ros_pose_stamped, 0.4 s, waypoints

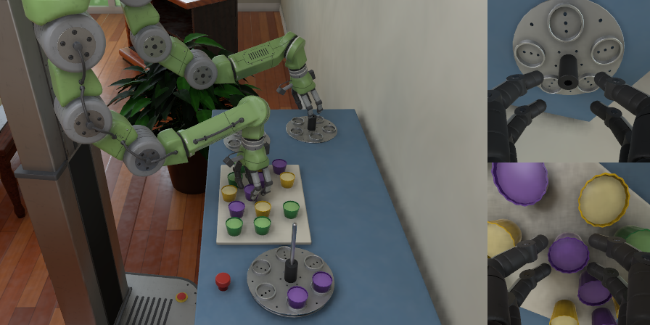R 415 46 46, 0 0 -100, -65 76 0, 43, tips 18 -29 147, 18 29 146, -18 29 147, -18 -29 147. L 571 460 91, 30 17 -94, -49 87 0, 54, tips 19 35 147, 18 -35 147, -18 -34 147, -18 34 147. Base. Camera 518 -1054 919, -9 81 -58, 99 12 0
right_pose: {position: {x: 0.4147, y: 0.0462, z: 0.0463}, orientation: {x: 0.349, y: -0.937, z: 0.000, w: 0.001}}
right_gripper: {position: 0.0427}
right_thumb: {thumb_x: 0.0184, thumb_y: -0.0293, thumb_z: 0.1466}
right_index: {index_x: 0.0184, index_y: 0.0294, index_z: 0.1462}
right_middle: {middle_x: -0.0184, middle_y: 0.0291, middle_z: 0.1467}
right_ring: {ring_x: -0.0184, ring_y: -0.0294, ring_z: 0.1466}
left_pose: {position: {x: 0.5713, y: 0.4603, z: 0.0911}, orientation: {x: -0.247, y: 0.954, z: 0.045, w: 0.166}}
left_gripper: {position: 0.0540}
left_thumb: {thumb_x: 0.0189, thumb_y: 0.0348, thumb_z: 0.1470}
left_index: {index_x: 0.0184, index_y: -0.0352, index_z: 0.1468}
left_middle: {middle_x: -0.0184, middle_y: -0.0341, middle_z: 0.1467}
left_ring: {ring_x: -0.0184, ring_y: 0.0341, ring_z: 0.1465}
base: {forward: 0.0000, left: 0.0000, turn_left: 0.000}

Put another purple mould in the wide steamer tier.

right_pose: {position: {x: 0.4137, y: 0.0459, z: 0.0408}, orientation: {x: 0.349, y: -0.937, z: 0.000, w: 0.000}}
right_gripper: {position: 0.0417}
right_thumb: {thumb_x: 0.0184, thumb_y: -0.0278, thumb_z: 0.1466}
right_index: {index_x: 0.0184, index_y: 0.0291, index_z: 0.1461}
right_middle: {middle_x: -0.0184, middle_y: 0.0276, middle_z: 0.1466}
right_ring: {ring_x: -0.0184, ring_y: -0.0280, ring_z: 0.1466}
left_pose: {position: {x: 0.5713, y: 0.4604, z: 0.0910}, orientation: {x: -0.247, y: 0.954, z: 0.045, w: 0.166}}
left_gripper: {position: 0.0535}
left_thumb: {thumb_x: 0.0189, thumb_y: 0.0353, thumb_z: 0.1469}
left_index: {index_x: 0.0184, index_y: -0.0351, index_z: 0.1467}
left_middle: {middle_x: -0.0184, middle_y: -0.0344, middle_z: 0.1468}
left_ring: {ring_x: -0.0184, ring_y: 0.0337, ring_z: 0.1467}
